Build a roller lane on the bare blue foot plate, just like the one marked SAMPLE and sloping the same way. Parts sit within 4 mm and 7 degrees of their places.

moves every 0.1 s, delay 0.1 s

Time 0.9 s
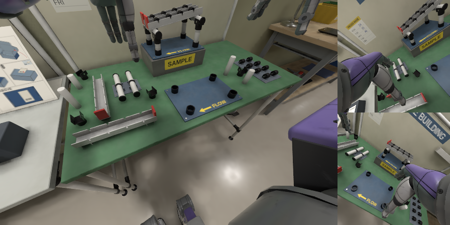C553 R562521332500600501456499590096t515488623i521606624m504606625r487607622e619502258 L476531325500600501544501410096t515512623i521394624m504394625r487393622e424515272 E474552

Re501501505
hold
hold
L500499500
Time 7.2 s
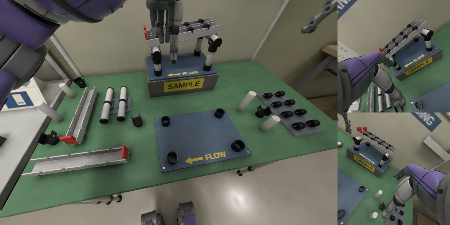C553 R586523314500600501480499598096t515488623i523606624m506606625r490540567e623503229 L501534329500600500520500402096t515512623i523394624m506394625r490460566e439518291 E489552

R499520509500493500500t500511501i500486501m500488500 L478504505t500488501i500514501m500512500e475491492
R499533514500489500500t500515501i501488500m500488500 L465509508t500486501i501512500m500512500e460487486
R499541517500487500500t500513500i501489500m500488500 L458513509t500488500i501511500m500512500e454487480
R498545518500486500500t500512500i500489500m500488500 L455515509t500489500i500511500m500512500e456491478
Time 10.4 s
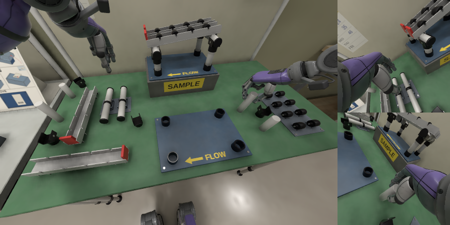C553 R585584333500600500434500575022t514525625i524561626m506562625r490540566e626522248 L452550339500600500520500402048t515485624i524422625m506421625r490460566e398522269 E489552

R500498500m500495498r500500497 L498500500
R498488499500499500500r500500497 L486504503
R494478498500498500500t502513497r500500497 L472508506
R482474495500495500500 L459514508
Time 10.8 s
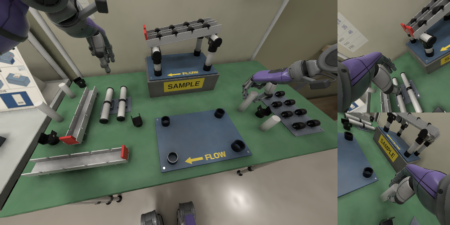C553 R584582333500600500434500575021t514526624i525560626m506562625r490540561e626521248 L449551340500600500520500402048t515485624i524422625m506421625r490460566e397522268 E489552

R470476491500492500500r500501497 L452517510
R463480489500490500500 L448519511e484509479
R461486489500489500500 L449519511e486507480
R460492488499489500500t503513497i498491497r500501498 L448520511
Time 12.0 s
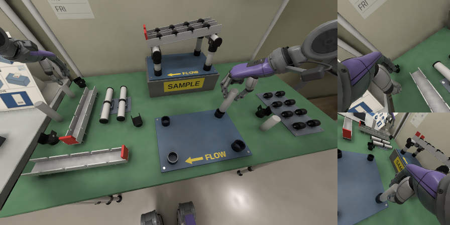C553 R557572324500600500417500555021t515526625i524560626m506562625r490543556e625527256 L386574353501600500519500402048t515485624i524422625m506421625r490460566e387533255 E489552

L481511504
L491506502
hold
Rt503515496i497489496m500495498
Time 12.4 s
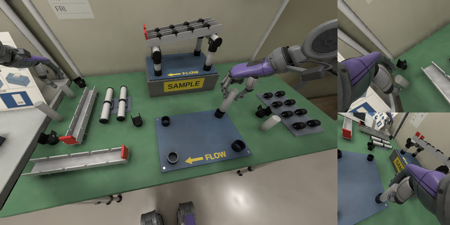C553 R557572325500600500417500555020t515526624i525560626m506562625r490543556e625527256 L375579355501600500519500402048t515485624i524422625m506421625r490460566e389535258 E489552

Rt503516496
hold
R499502501499500500500
R497503501497500500500
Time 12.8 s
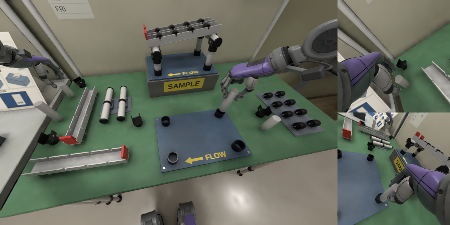C553 R557572325500600500417500555020t515526625i524560626m506562625r490543556e625527256 L375579355500600500520500402048t515485624i524422625m506421625r490460566e389535258 E489552

R497504501497500500500
R498504502498500500500
R499505501
R500505500
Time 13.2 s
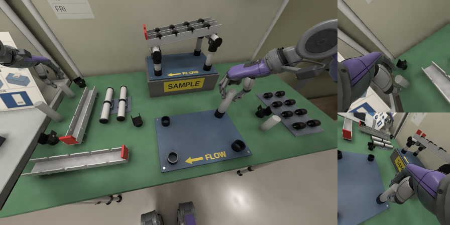C553 R556574325499600496417502555020t515526625i524560626m506562625r490543556e624530258 L375579355500600500520500402048t515485624i524422625m506421625r490460566e389535258 E489552

R500505500
R500505500
R500505500
R500505500
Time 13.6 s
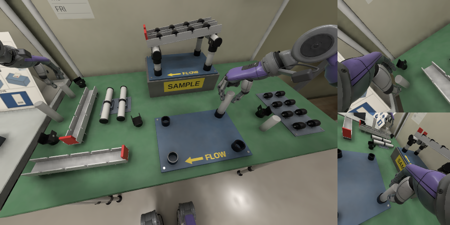C553 R556576325500600496417502555020t515526625i524560626m506562625r490543556e624530258 L375579355500600500520500402048t515485624i524422625m506421625r490460566e389535258 E489552

R500505500
R500505500
R500505500
R500505500
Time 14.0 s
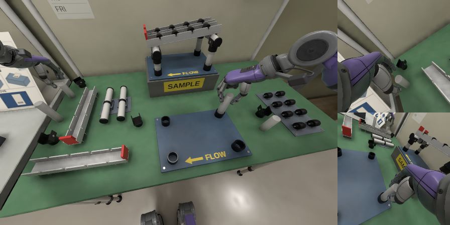C553 R556579325500600496417502555020t515526625i524560626m506562625r490543556e624530258 L375579355500600500520500402048t515485624i524422625m506421625r490460566e389535258 E489552

R500505500
R500505500
R500505500
R500504500
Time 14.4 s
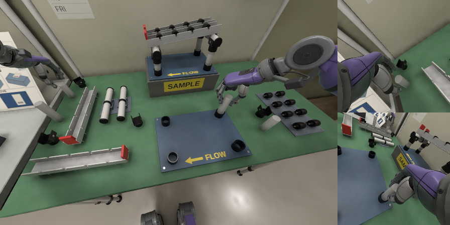C553 R556581325500600496417502555020t515526625i524560626m506562625r490543556e624531258 L375579355500600500520500402048t515485624i524422625m506421625r490460566e389535258 E489552

hold
R500501500
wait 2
Rt501508498i499494498m500498499
R500500500t500501500i500500501m500500501
Rt500499500i500501500m500501500
Rt500499500i500502500m500502500
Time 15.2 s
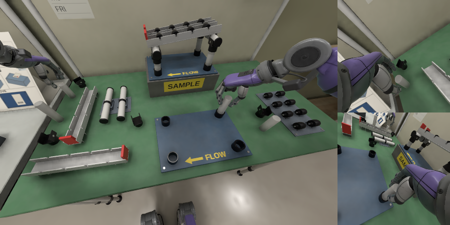C553 R556582325500600496417502555022t515525625i524561626m506562625r490543556e624531258 L375579355500600500520500402048t515485624i524422625m506421625r490460566e389535258 E489552

Rt500498499i500502499m500502499
Rt500498500i500503500m500503500
Rt500496500i499509499m500506500r500498504
Rt500498500i499507499r500499505
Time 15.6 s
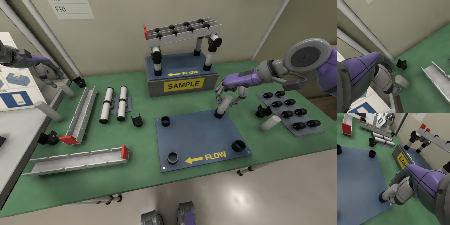C553 R556582325500600496417502555027t515523624i524563626m506565625r490543556e624531258 L375579355500600500520500402048t515485624i524422625m506421625r490460566e389535258 E489552

Rt500501500r500499505
R500494500t500499500i500504500m500504500r500499505 L500504500t500495500i500505500m500505500
R501483499t500494500i500508500m500508500r500499505 L500511501
R506473497500498500500r500499504 L500518501t500495500i500505500m500505500
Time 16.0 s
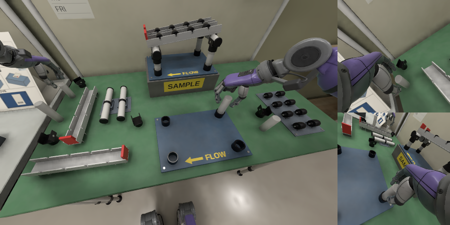C553 R556581325499600496417502555035t515521624i524571625m506571625r490541562e624531258 L375580355500600500520500402046t515484624i524423625m506423625r490460566e389536258 E489552

R513468495500495500500 L500522500t500496500i500505500m500505500
R523473492500492500500 L501520500t500496500i500505500m500505500
R533485488501489500500m500501500 L501515500t500496500i500505500m500505500
R537496486501487500500 L500509500t500496500i500505500m500505500
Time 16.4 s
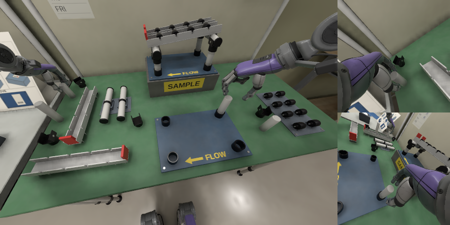C553 R562569323500600496413502550048t515515624i524578625m506578625r490540566e625526254 L376588356500600500520500402033t515478625i524430625m506430625r490460566e390539258 E489552

R537503485501487500500e503486477 Lt500495500i500505500m500505500
R531504488501489500500 Lt500495500i500505500m500505500
R521504492500493500500 Lt499500500i500501500m500505500
R512503495499496500500 Lm500505500
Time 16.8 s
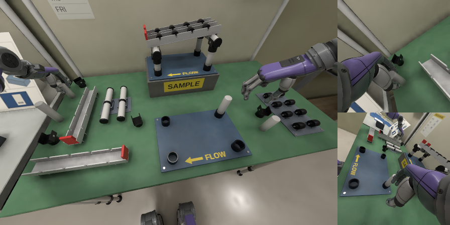C553 R577569317500600499406500533049t515515624i524578625m506578625r490540566e626519244 L375591356500600500520500402023t515474625i524435626m506436625r490460566e390540258 E489552

Lt500493498i499504499m500502499r500500499
Lt501486497i499506498m500502498r500500497
Lm500503498
Li499506498r500500497
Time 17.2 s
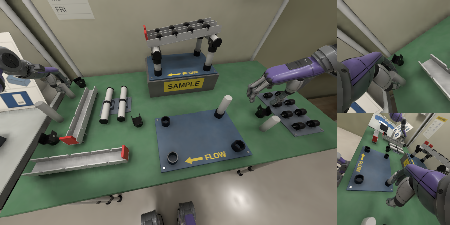C553 R580570316500600498405500530049t515515624i524578625m506578625r490540566e626519243 L375591356500600500520500402022t515473624i524436626m506437625r490460565e390540258 E489552

Lm500505498r500500497
Li499507498r500500497
R505502498500498500500 L502492500r500500497
R513505495501495500500 L504479499t502488497r500499497
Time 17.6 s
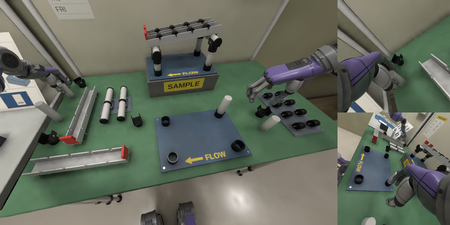C553 R580570316500600498405501530049t515515624i524578625m506579625r490540566e626519243 L375591356500600500520500402021t515472624i523436625m506437625r490460561e390540258 E489552

R522508492501493500500 L513469496500503500500r500499497
R529511489501490500500 L527465491500506500500e491483488
R532514488501489500500 L539470486500507500500t502487497i499508498m500506498r500499498e490487487
R530515488500490500500 L546479484499508500500t502485496i499509498e492492486
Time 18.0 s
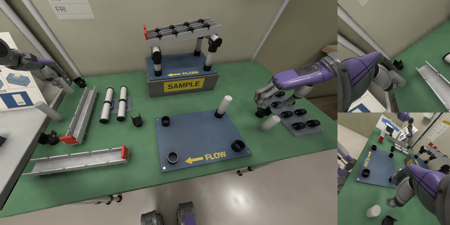C553 R588573313500600499402500519049t515515624i524578625m506579625r490540566e626517240 L382579354500600501515500401021t515472624i524436625m506437625r490459557e388535255 E489552

R524514490500492500500 L550489483499509500500r500499499
R516512494500494500500 L551496483499510500500r499498499
R509508497 L552499482500510499500m499506497
R503503499500499499500 L552500482500510499500
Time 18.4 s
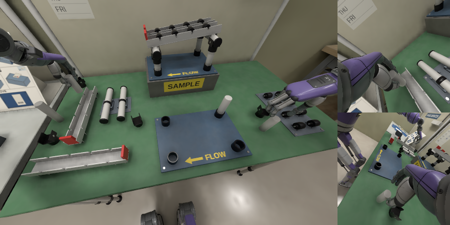C553 R599579309499600500400499507049t515515624i524578625m506579625r490540566e626517239 L402573347499600500503500400021t515472624i524436626m506437625r490457556e384534250 E489552

R500500500 L553501483499510499500
L552501483499510499500e503499506
L551501483499510499500e503498506
L552500482500510499500e505500509
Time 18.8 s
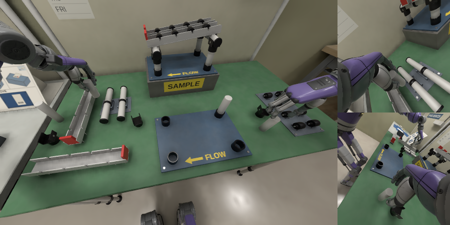C553 R600580308500600500400500506049t515515624i524578625m506579625r490540566e626517239 L424574339500600500488500401020t515472624i524436626m506438625r489456555e384534250 E489552

L551500483500509500500e507501513
L551500483499509500500e509502516
R500500500 L552500483499510500500e510501518
L551500483500510499500e512501519
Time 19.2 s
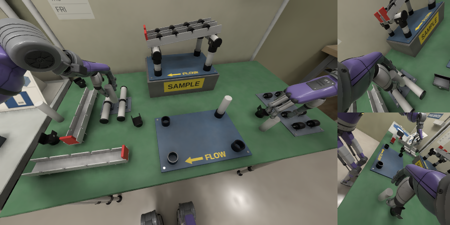C553 R599580308500600500400500506049t515515624i524578625m506579625r490540566e626517239 L447574331499600500474500403020t515472624i524436626m506438625r489456555e387535255 E489552

L553501482500510499500e515502522
L551500483500509500500e518501524
L550501483499509500500
L551502483499510499500
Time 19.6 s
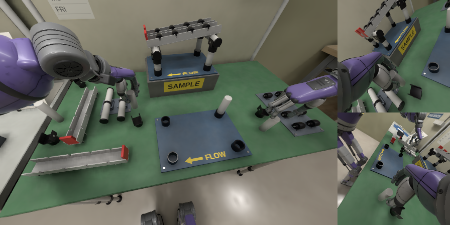C553 R599580308500600500400500506049t515515624i524578625m506579625r490540566e626517239 L469574324500600500461500408020t515472624i524436626m506438625r489456555e394535264 E489552

L551505482499510499500
L547507484500509500500
L537510487500507500500e523504519
L523512492500504500500
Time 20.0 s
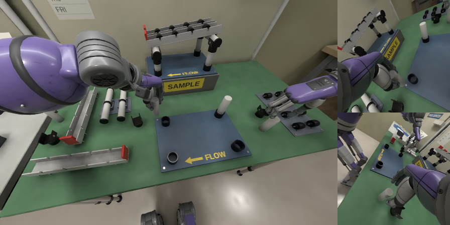C553 R599580308500600500400500506049t515515624i524578625m506579625r490540566e626517239 L491576316500600499448499415020t515472624i524436626m506438625r489456555e405538276 E489552

L511510496500502499500
L503504499
Lm500505498
L500500500
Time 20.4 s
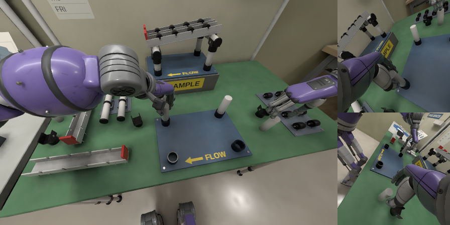C553 R599579308500600500400500506049t515515624i524578625m506579625r490540566e626517239 L497579314500600499445500417020t515472624i524436626m506438625r489456555e409539279 E489552

hold
L500501501
L500503502499500499500
L500505502
L499505501499500499500
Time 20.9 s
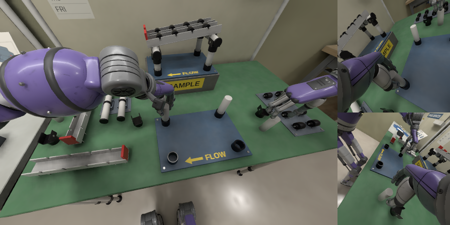C553 R599580308500600500400500506049t515515624i524578625m506579625r490540566e626517239 L497580314501600498445499417021t515472624i524436626m506438625r489456555e409540278 E489552

L499506501
L500506500
L500506500
L500505500
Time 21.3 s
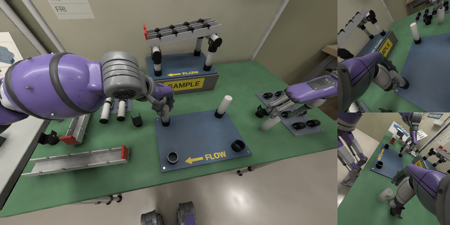C553 R599579308500600500400500506049t515515624i524578625m506579625r490540566e626517239 L497583315502600498445499417021t515472624i524436626m506438625r489456555e409541278 E489552

L500505500
L500505500
L500506500t501485496i498510497m500504499
L500506500
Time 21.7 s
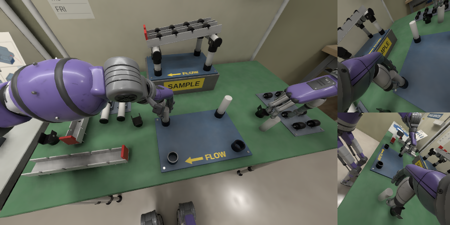C553 R599580308500600500400500506049t515515624i524578625m506579625r490540566e626517239 L497585315502600498445499417021t515472624i524436626m506438625r489456555e409543278 E489552

L500506500
L500505500
L500505500
L500505500
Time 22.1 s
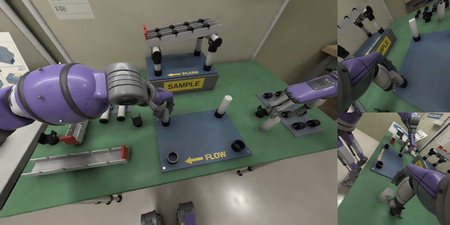C553 R599580308500600500400500506049t515515624i524578625m506579625r490540566e626517239 L497588315502600498445499417021t514472624i523436626m506437625r489456555e409545277 E489552

L500504500
hold
L500501500
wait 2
Lt501493498i499505498m500503499
L500500500t500499500i500500501m500500501
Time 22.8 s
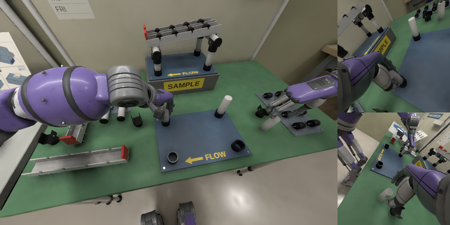C553 R599580308500600500400500506049t515515624i524578625m506579625r490540566e626517239 L497589315502600498445499417021t515472624i523436626m506437625r489456555e409545277 E489552

Lt500501500i500499500m500499500
Lt500501500i500498500m500498500
Lt500502499i500498499m500498499
Lt500502500i500497500m500497500
Lt500504500i500496500m500495500r500502504
